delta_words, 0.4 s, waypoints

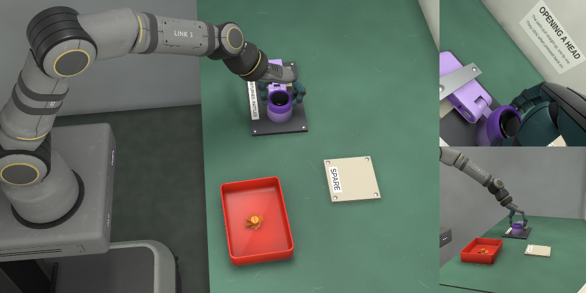R 66 925 803, 3 100 -3, 100 -3 6, 45, tips 12 9 105, 17 67 105, 3 67 105. Camera 979, -5 80 59, 100 7 0

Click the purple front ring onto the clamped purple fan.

R left 1 down 13 near 1 tipaway 0 close 15t504539487i500477494m501485496
